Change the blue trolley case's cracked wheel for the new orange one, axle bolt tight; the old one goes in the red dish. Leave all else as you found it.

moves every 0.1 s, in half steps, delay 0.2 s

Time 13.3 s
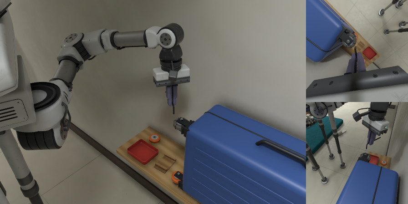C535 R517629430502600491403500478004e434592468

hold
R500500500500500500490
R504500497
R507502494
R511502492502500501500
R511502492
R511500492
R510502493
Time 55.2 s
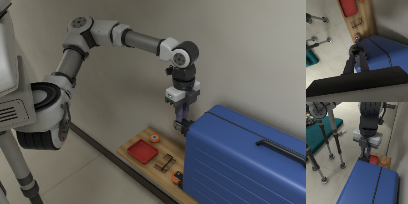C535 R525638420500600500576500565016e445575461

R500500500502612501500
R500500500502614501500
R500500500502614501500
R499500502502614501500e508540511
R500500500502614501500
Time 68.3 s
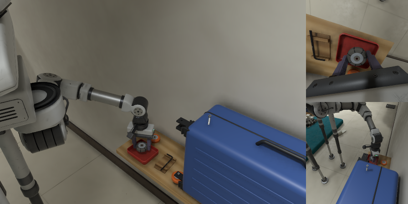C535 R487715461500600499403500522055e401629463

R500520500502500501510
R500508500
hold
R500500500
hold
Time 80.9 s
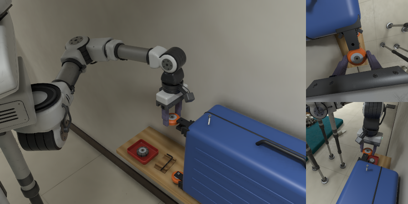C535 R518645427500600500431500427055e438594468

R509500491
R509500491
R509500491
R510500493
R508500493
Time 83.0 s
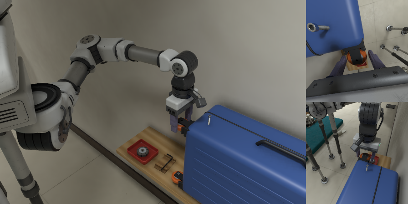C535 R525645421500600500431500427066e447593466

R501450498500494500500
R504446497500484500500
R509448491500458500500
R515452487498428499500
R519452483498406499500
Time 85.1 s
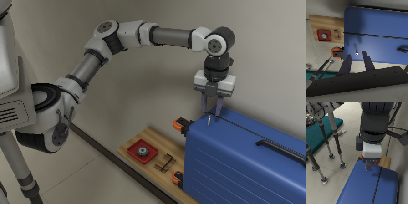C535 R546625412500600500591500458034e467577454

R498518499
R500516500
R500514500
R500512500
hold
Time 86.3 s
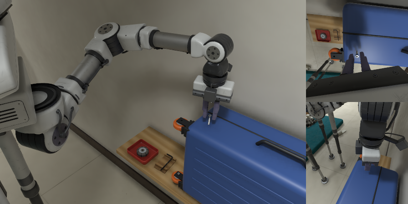C535 R546630412500600500591500458009e467579455

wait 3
R498492499500498500500
R495484502500494500500
R484484506500476500500
R472492509498454499500e471492511
R456500513498428499500e461510522
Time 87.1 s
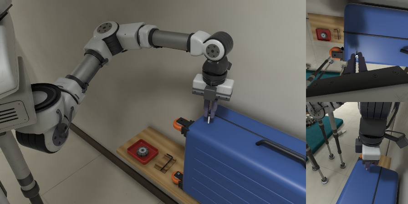C535 R545628413500600500593500464009e466578455

R445500518498412499500e448504522
R440502520499404502500e440486516
R442500519499402502500e441496518
R449504518499412502500e450504516
R460508519500426500500e456498510
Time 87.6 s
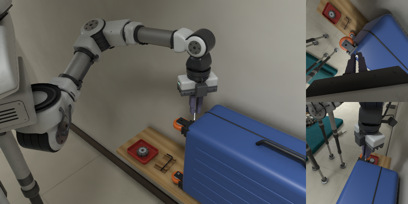C535 R532627417500600500593500536009e453577459

R474506514500448500500e465490504
R485506508500468500500
R496506505499486502500
R498502504
R499500502500500500500
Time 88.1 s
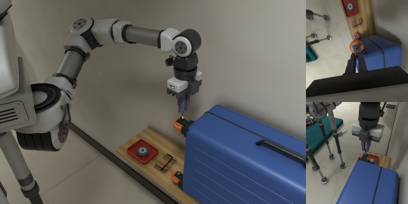C535 R526629420500600500571500570009e446576461

hold
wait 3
R496504503
R493506506
R496510505
R499512502
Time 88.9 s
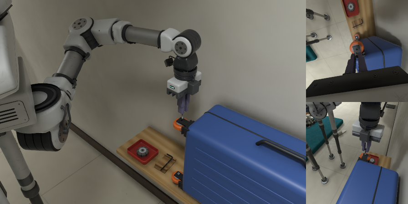C535 R525630420500600500571500570009e445577461

R500514500
R500512500
R500512500
R500512500
R500512500
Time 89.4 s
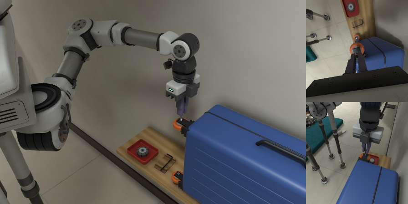C535 R525632421500600500571500570009e445578462

R500512500
R500512500
R500512500
R500512500
R500514500
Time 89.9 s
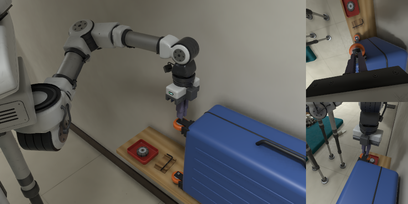C535 R525636421500600500571500570009e445579462

R500514500
R500512500
R500508500
hold
hold
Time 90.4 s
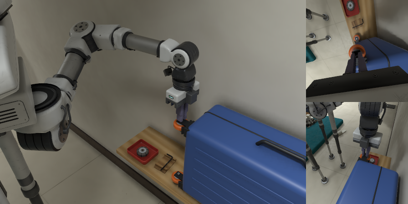C535 R525638421500600500571500570009e445580462

R500504500500546500500
R500504500500592500500
R500504500500618500500e508548515
R501504498502620501500
R500504500502622501500
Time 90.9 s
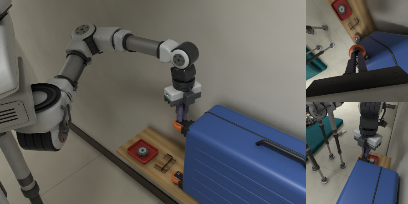C535 R525638421500600500596500528009e446585464

R500504500500622500500
R500504500500622500500
R498504499502622501500
R498504499502622501500e504512502
R498504499502622501500
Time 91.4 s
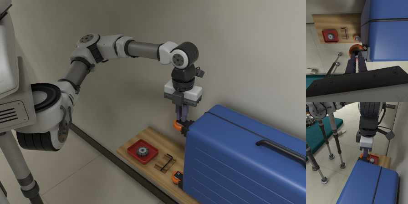C535 R525639421500600500573500432009e448593466

R498504499501622503500
R498504499501622503500e500500500
R498504499501622503500e498494499
R498504499502622501500
R498504499502622501500e498496499
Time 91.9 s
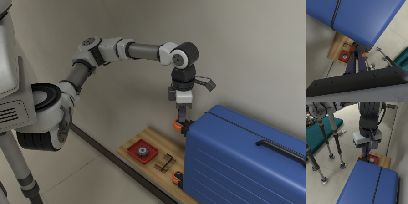C535 R525639421500600500478500402009e448594466

R498502499502622501500
R497502501501622503500e500500500
R497502501501622503500e498494499
R497502501502622501500
R499502502502622501500e503502499
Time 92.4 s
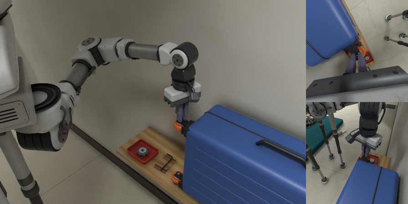C535 R525639421500600500405500470009e448594466

R499502502502622501500e498494499
R499502502502620501500
R499502502504620502500e502504501
R499502502504622502500e501494498
R500502500502622501500
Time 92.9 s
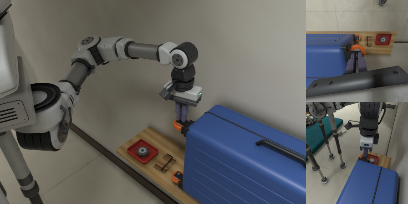C535 R525639421501600499425501566009e448595466

R500502500502622501500
R500502500502620501500
R500502500502612501510
R500502500502576501508
R500502500502536501500
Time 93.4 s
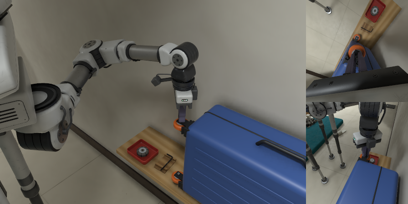C535 R525639421500600499518501598009e450599467

hold
hold
hold
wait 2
R500500500498452499500
R500500500498402499500
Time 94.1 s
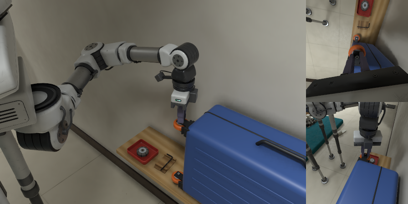C535 R525639421500600500534500594017e450600467

R500498500498374499500e486458496
R500498500500374500500
R499498502498372499500
R500500500498372499500
R500500500498372499500
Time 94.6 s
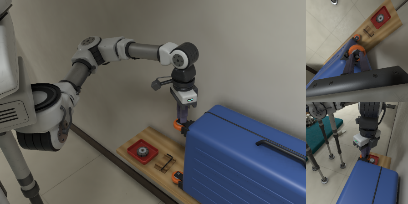C535 R525639421500600500451500587017e448592466

R500500500498372499500
R500500500498372499500
R500498500498372499500e492466489
R500498500498372499500e497488496
R500500500498372499500
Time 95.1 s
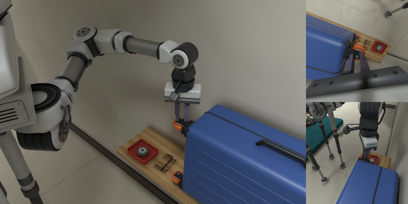C535 R525639421500600500400500495017e446582463

R500500500498374499500e501506503
R500498500498374499500
R500500500498372499500e503512504
R499498502500372500500e498496499
R501500498498372499500e501508503
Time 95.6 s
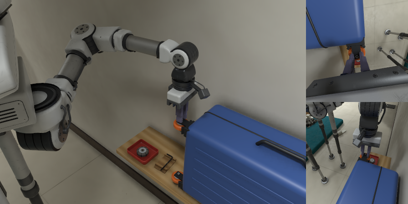C535 R525638421500600500459500409017e445581463

R500500500498372499500e498496499
R500500500498372499500e501508503
R500498500500372500500e500498500
R500498500498372499500e501498498
R500500500498372499500e498496499
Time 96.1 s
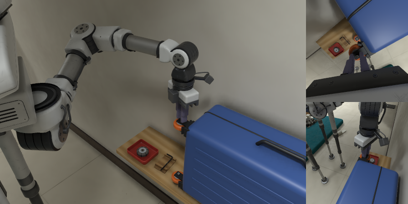C535 R525638421500600500563500422017e445582463

R500500500498372499500e500502500
R500500500500374500500e502504501
R500498500500374500500
R500500500498380499484
R500500500498418499500
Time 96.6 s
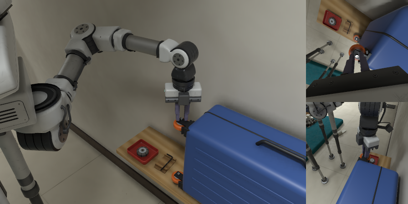C535 R525638421500600500598500521017e445581463

R500500500500462500500
hold
hold
hold
hold
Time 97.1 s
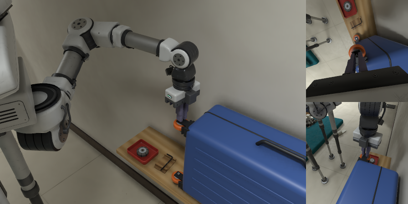C535 R525638421500600500577500564009e444577461

hold
R500500500500550500500e504526511
R500500500500598500500
R500500500500626500500
R500500500502626501500
R500500500502626501500e512546512
